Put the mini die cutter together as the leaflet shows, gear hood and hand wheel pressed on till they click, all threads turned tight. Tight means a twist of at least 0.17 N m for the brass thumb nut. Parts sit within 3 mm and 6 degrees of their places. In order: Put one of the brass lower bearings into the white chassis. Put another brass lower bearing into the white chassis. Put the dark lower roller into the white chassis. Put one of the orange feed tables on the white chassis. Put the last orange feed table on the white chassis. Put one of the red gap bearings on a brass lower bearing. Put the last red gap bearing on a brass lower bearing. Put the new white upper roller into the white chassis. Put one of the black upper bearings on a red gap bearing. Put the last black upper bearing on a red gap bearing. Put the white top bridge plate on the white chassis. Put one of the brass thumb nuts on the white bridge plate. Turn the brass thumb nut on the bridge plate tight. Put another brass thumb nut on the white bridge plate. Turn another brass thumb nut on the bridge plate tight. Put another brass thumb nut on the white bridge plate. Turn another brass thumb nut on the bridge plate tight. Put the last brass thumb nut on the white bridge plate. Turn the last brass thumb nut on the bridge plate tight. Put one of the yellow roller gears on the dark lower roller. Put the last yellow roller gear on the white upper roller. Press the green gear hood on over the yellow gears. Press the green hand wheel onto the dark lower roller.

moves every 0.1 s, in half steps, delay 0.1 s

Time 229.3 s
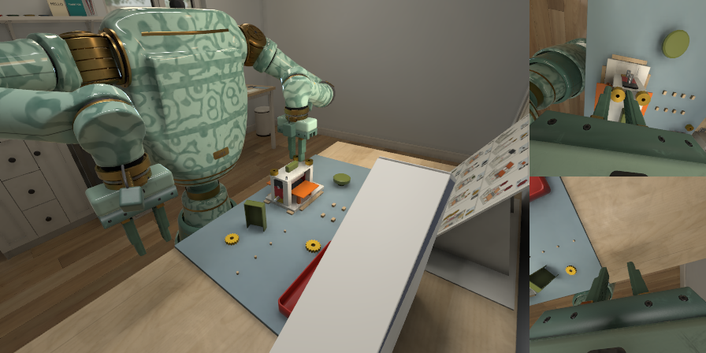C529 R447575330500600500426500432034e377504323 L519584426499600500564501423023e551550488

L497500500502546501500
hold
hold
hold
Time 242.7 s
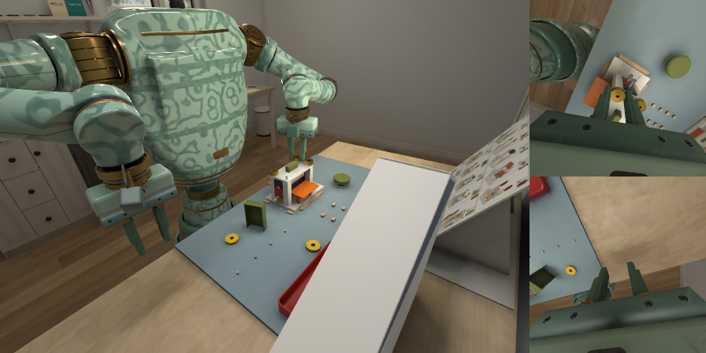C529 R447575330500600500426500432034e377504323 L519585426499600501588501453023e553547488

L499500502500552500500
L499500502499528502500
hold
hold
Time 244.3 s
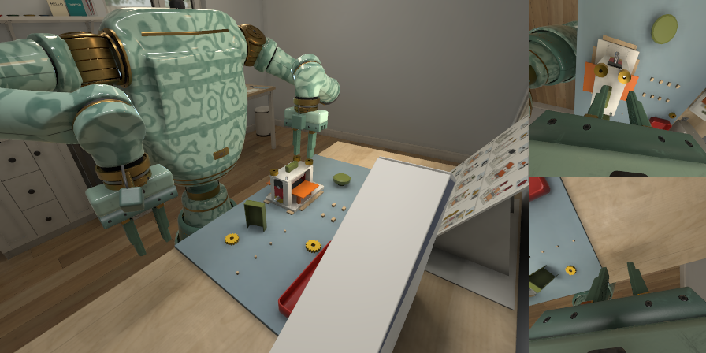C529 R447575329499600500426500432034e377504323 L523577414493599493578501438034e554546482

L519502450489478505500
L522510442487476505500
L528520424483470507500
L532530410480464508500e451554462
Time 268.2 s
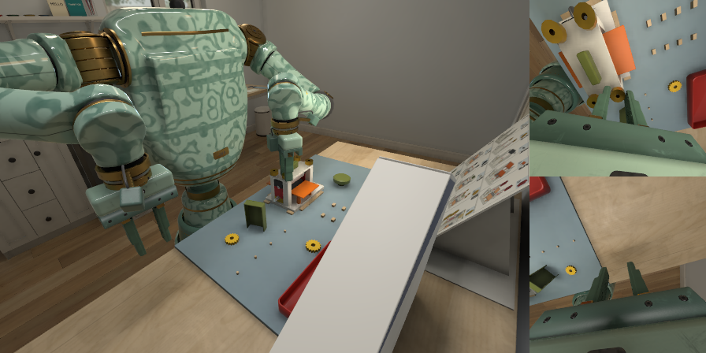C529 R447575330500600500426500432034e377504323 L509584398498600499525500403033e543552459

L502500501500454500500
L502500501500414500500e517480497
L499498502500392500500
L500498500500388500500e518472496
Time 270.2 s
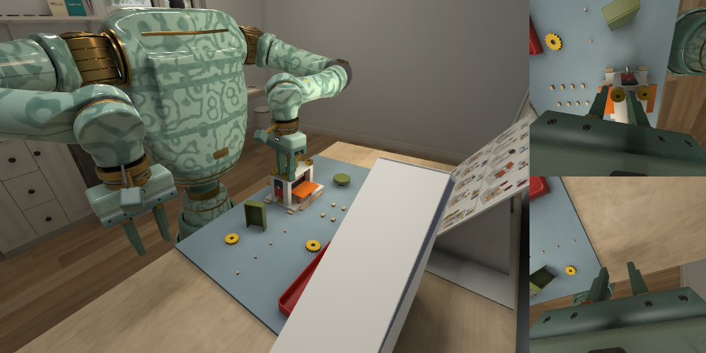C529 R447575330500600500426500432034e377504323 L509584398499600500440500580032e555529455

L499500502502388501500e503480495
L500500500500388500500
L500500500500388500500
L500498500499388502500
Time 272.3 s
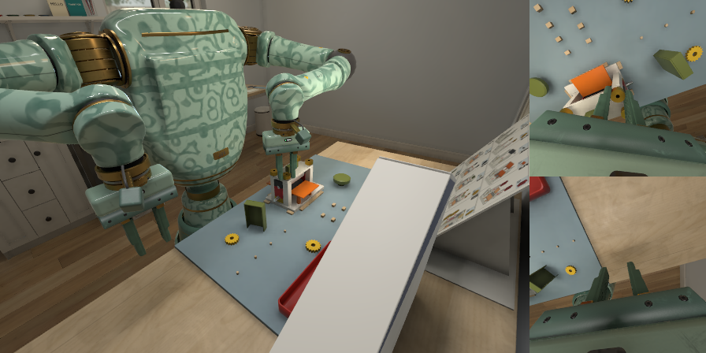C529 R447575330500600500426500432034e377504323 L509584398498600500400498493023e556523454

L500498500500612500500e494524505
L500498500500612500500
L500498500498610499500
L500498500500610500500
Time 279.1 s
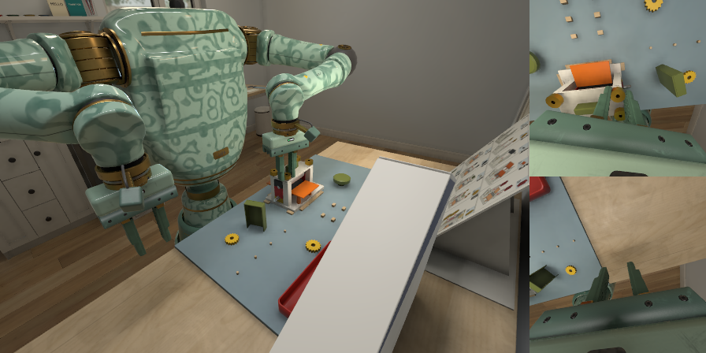C529 R447575330500600500426500432034e377504323 L509585398498600500407498463023e556520453

L500498500500612500500
L500498500500612500500
L500498500500612500500e495524504
L500500500500612500500
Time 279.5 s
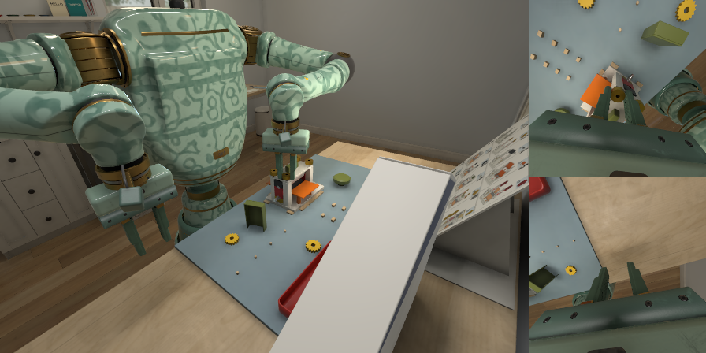C529 R447575330500600500426500432034e377504323 L509585398498600500409498541023e556525454

L500500500498612499500
L500498500498612499500
L500500500498610499500e492526504
L500500500498610499500
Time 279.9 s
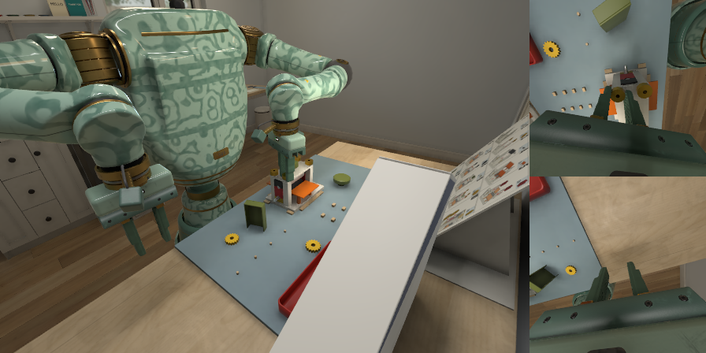C529 R447575330500600500426500432034e377504323 L509585398499600500467499594023e555529455

L499500502498612499500
L499500502498612499500e491526506
L499500502498612499500
L499500502500612500500e488530506
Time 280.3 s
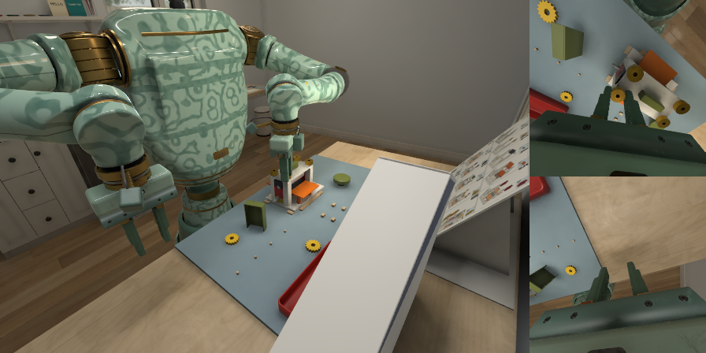C529 R447575329500600500426500432034e377504323 L509585398499600500544500590023e553534456

L499500502500612500500
L499500502500612500500
L499500502500612500500e487526505
L499500502500612500500
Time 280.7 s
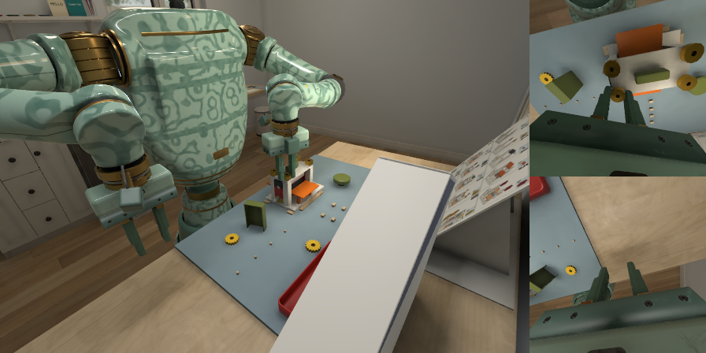C529 R447575329500600500426500432034e377504323 L509585398499600499595501530023e551540457

L499500502500612500500
L499500502500612500500e485528504
L499500502500612500500
L499500502500612500500
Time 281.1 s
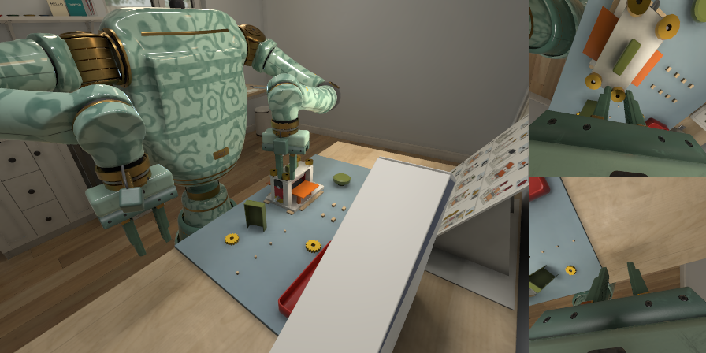C529 R447575329499600500426500432034e377504323 L509585398499600499588501452023e548545458

L499500502500610500500e480530503
L497500500500604500500
L497500500500568500500
hold
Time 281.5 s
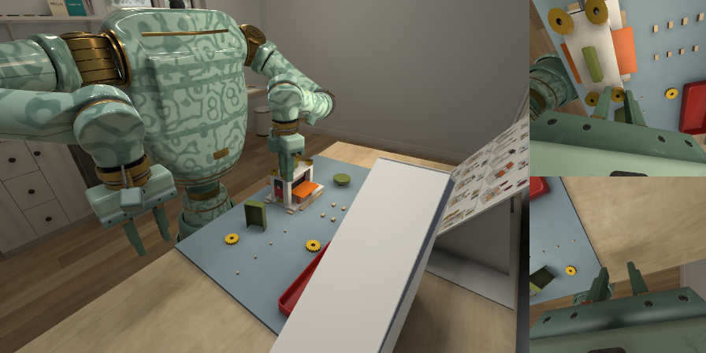C529 R447575329500600500426500432034e377504323 L509585398498600500531500405023e544551459

hold
hold
L499500502500500500510
L499500502500500500509
hold
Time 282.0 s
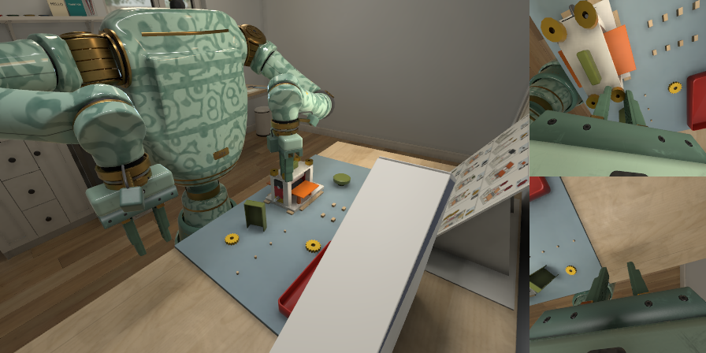C529 R447575330500600500426500432034e377504323 L509585398498600500526500404029e544552459

hold
L500498500500476500500
L500498500500432500500
L500498500498400499500e514478500
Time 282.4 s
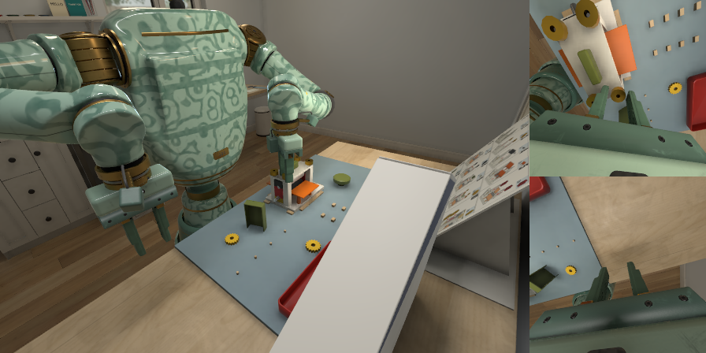C529 R447575330500600500426500432034e377504323 L509585398498600500528500404032e544551459

L500500500498390499500
L499500502499388502500
L502498501499388502500e517476497
L502498501500388500500
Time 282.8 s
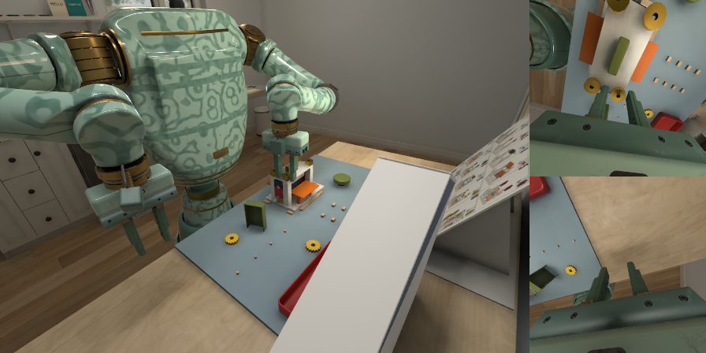C529 R447575330500600500426500432034e377504323 L509585398499600499588500453032e548546458

L500500500500388500500
L500498500500388500500e512474497
L499498502499390502500
L500498500500390500500
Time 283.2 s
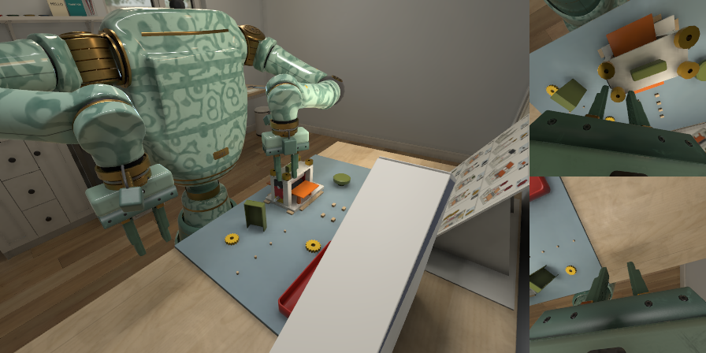C529 R447575330500600500426500432034e377504323 L509585398500600499595501531032e551540457

L500500500500388500500e510476493
L500498500500388500500
L499498502500388500500
L499498502500388500500e508478496
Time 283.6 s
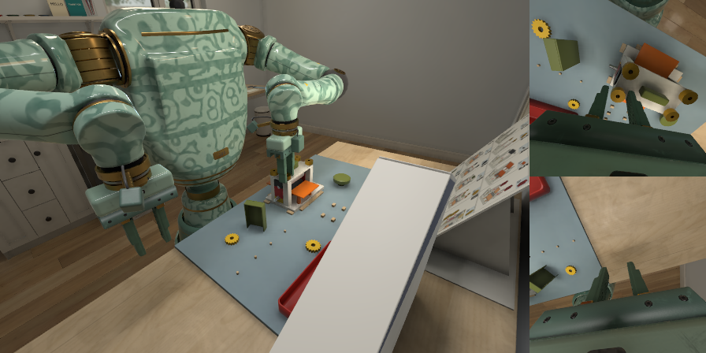C529 R447575330499600500426500432034e377504323 L509585398500600500544500590032e553535456

L499500502499388502500
L500498500499388502500
L500498500500390500500
L500498500500390500500e505478496
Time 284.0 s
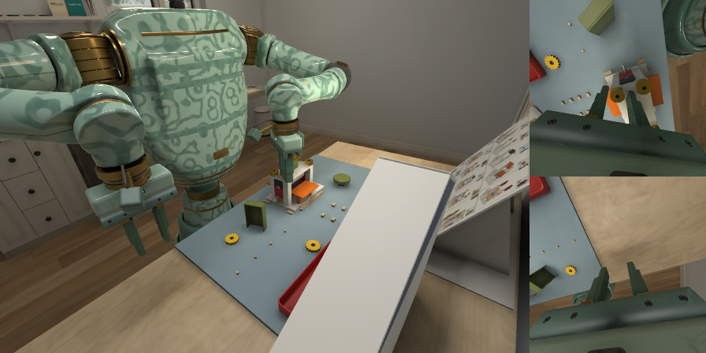C529 R447575330500600500426500432034e377504323 L509585398499600500465500594032e554530455

L499500502499388502500
L499500502500388503500
L500498500502388501500
L500498500500388500500e503480495
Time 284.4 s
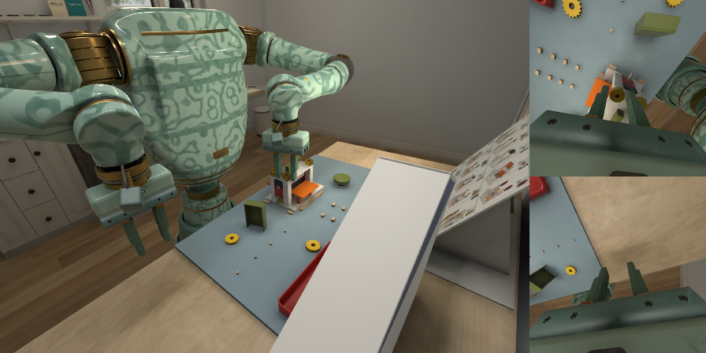C529 R447575330500600500426500432034e377504323 L509585399499600500408499540032e556525455

L500498500500388500500
L499500502499388502500
L500498500500390500500
L500498500500414500500
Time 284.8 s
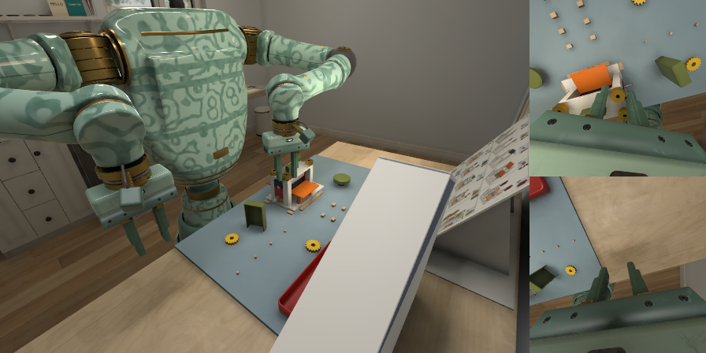C529 R447575330500600500426500432034e377504323 L509585398498600500404499471032e556521454

L500498500500456500500
L499500502
L499500502500498500500
hold
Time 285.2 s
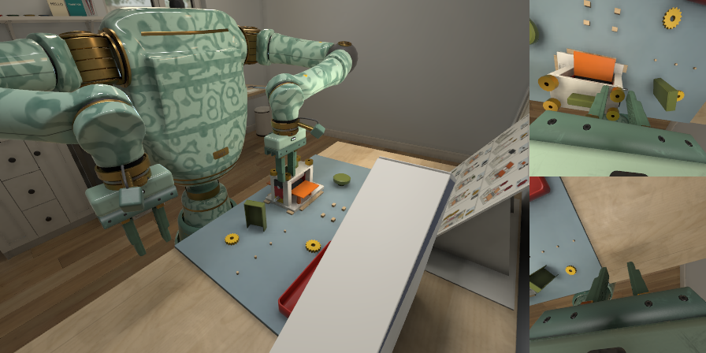C529 R447575330500600500426500432034e377504323 L509585398498600500430499429032e557518453

hold
L500498500500502500468
hold
hold
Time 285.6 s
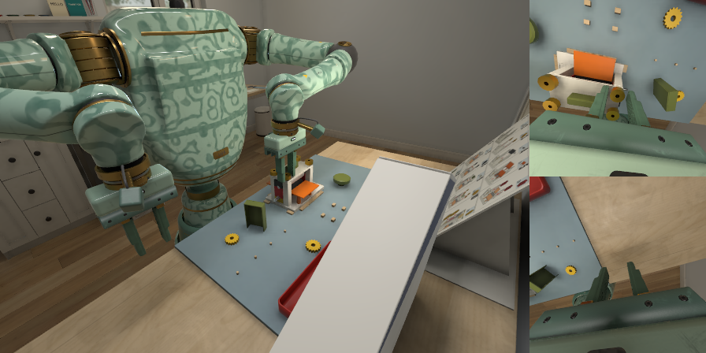C529 R447575330500600500426500432034e377504323 L509585398498600500430499429032e557518453

hold
L499500502500524500500e499514504
L499500502500566500500
L499500502500598500500
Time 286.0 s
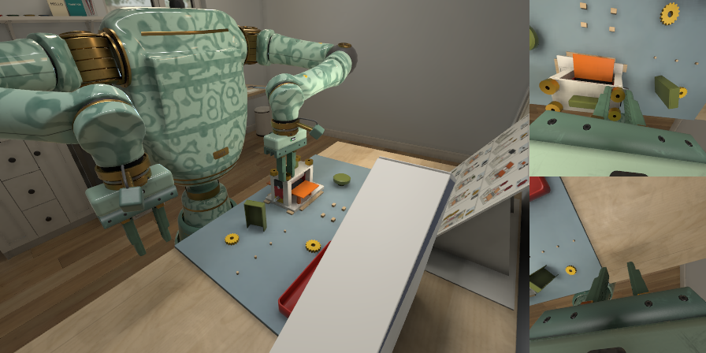C529 R447575329500600500426500432034e377504323 L509585398498600500422499438023e557519453

L499500502500610500500
L499500502500612500500
L499500502500612500500e497528505
L499500502500612500500
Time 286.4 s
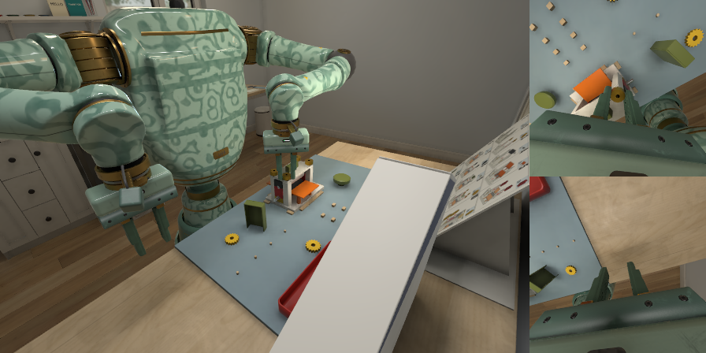C529 R447575329500600500426500432034e377504323 L509585398499600500401499512023e556523454

L499500502500612500500
L499500502500612500500
L499500502500610500500e494526505
L500500500500610500500
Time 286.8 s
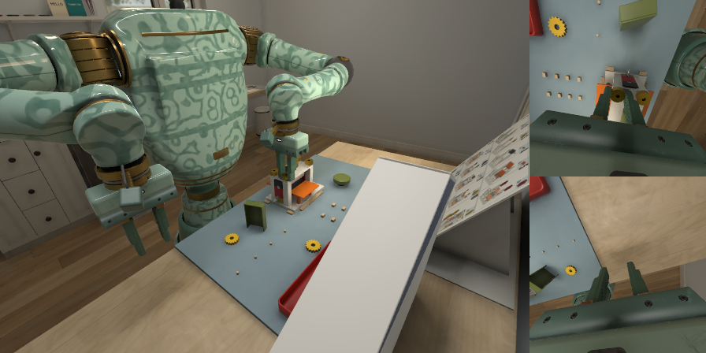C529 R447575329500600500426500432034e377504323 L509585398499600500440499580023e555527455

L500500500500612500500
L500500500500612500500
L500500500498612499500e490528507
L500500500498612499500
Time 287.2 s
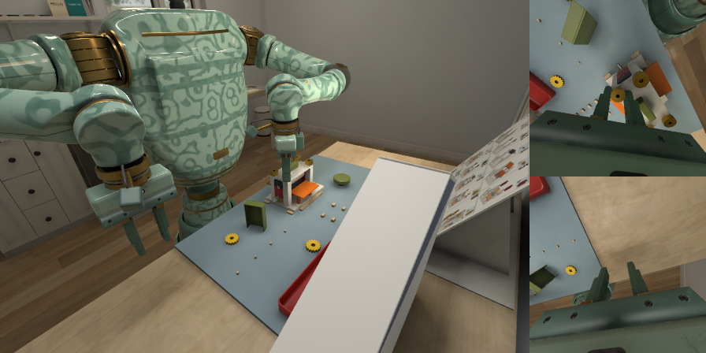C529 R447575330500600500426500432034e377504323 L509585398499600500515500599023e554532456

L500500500498612499500
L500500500500612500500e489528505
L500500500500612500500
L500500500498610499500
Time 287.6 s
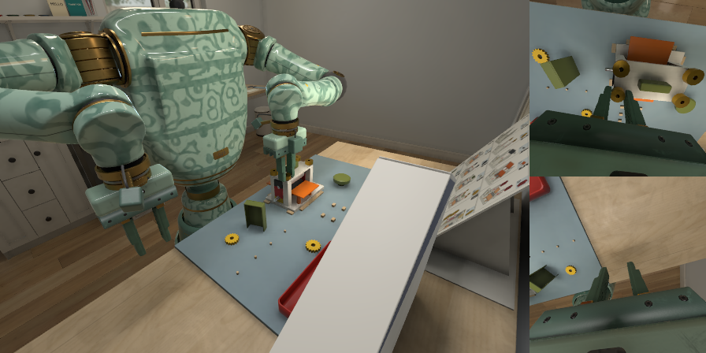C529 R447575330500600500426500432034e377504323 L509585398499600500582501557023e552538457

L500500500498610499500
L500500500500612500500e485530507
L500500500500612500500
L497500500500612500500
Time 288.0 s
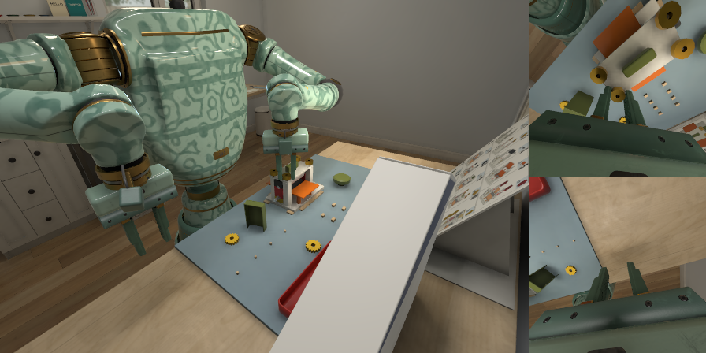C529 R447575330500600500426500432034e377504323 L509585398499600499598501481023e549543458

L497500500500612500500e482528504
L497500500500612500500
L497500500500612500500
L497500500500588500500
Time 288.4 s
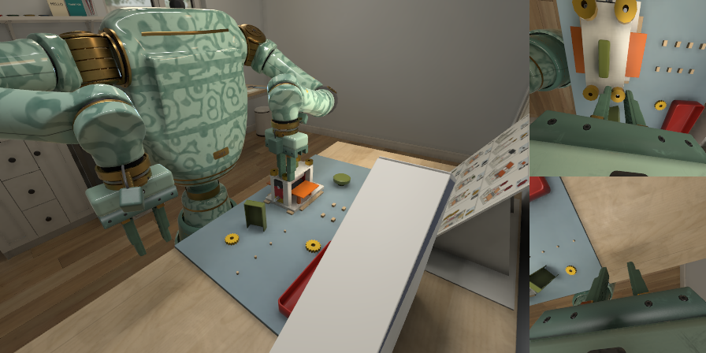C529 R447575330500600500426500432034e377504323 L509585398499600499554500416023e546548459

L497500500500544500500
hold
L497500500500502500500
hold
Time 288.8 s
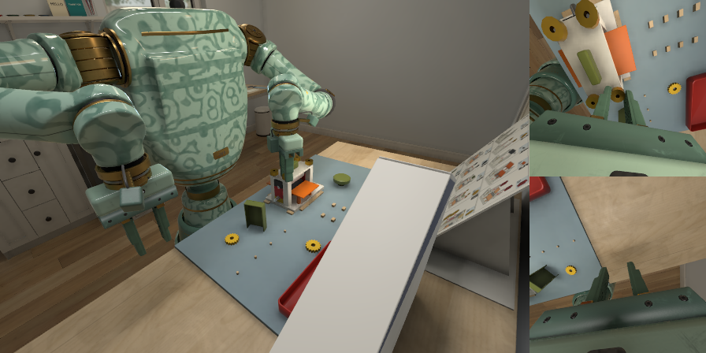C529 R447575330500600500426500432034e377504323 L509585398499600499528500404023e544550459

hold
L497500500500500500510
L497500500500500500509
hold
hold
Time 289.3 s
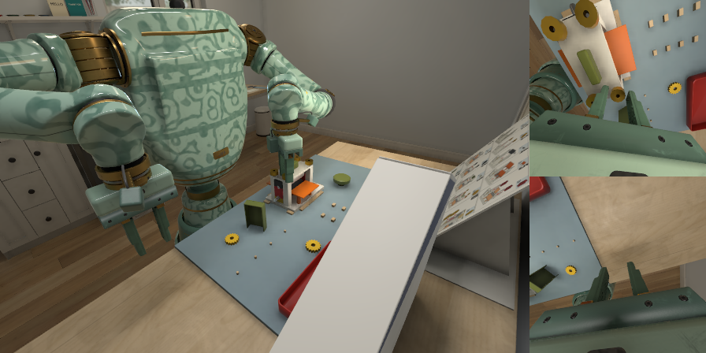C529 R447575330500600500426500432034e377504323 L509585398499600500527500404032e544550459

L502500501500480500500e499504502
L502500501500442500500
L499500502499414502500
L500498500498404499500
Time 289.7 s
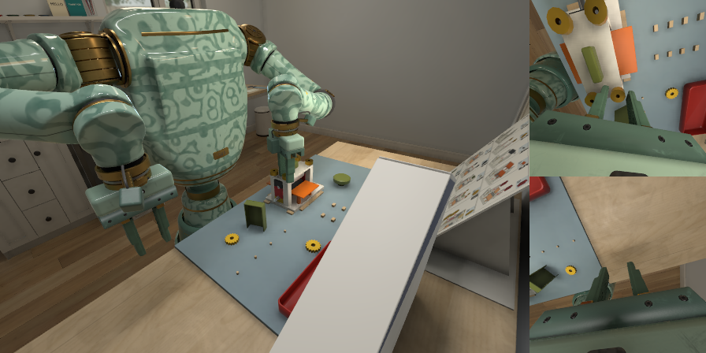C529 R447575330500600500426500432034e377504323 L509585398498600500544500410032e545550459

L500498500500404500500e514478498
L500498500500404500500
L499500502500424500500
L499498502500460500500
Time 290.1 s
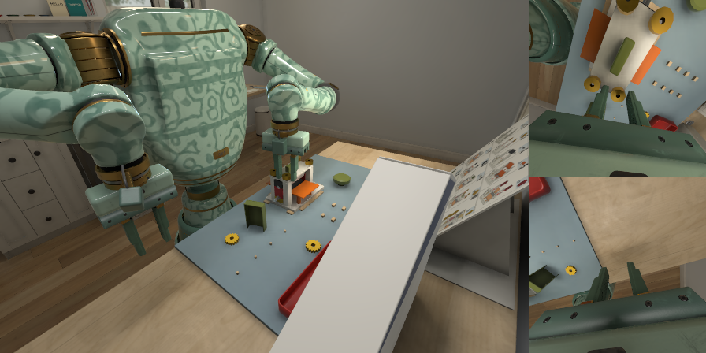C529 R447575330500600500426500432034e377504323 L509585398499600499591501459032e548545458

L500498500
hold
L500500500500502500468
hold
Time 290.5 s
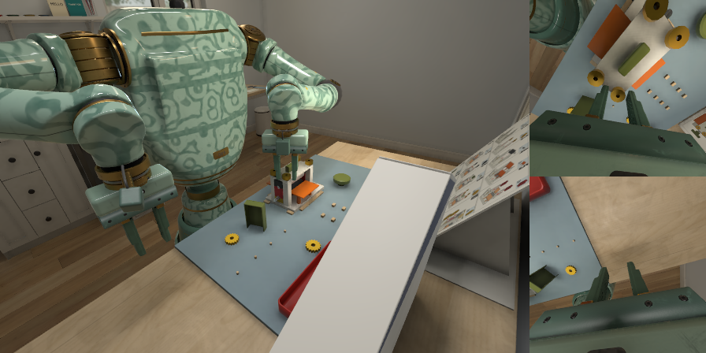C529 R447575330500600500426500432034e377504323 L509585398499600499597501476032e549544458

hold
hold
L499500502500504500500
L499500502500522500500
L499500502500542500500
